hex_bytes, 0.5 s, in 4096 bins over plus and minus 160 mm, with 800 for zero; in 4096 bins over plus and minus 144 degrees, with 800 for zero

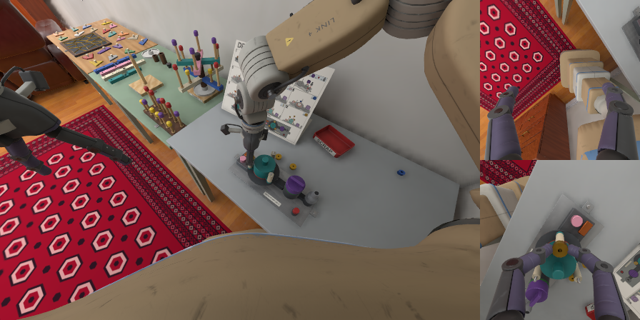R 27 449 297, 0 100 1, 17 -1 99, 19, tips 0 -18 145, 0 18 146. L -306 257 157, 0 100 0, 99 0 15, 126, tips 0 75 146, 0 -74 147. Base. Camera 567, -2 84 53, 100 2 0

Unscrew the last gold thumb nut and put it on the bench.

7FF8017E67FD7FCB45C5B80079480580088B822800800800800800800000800800800800800800800800800
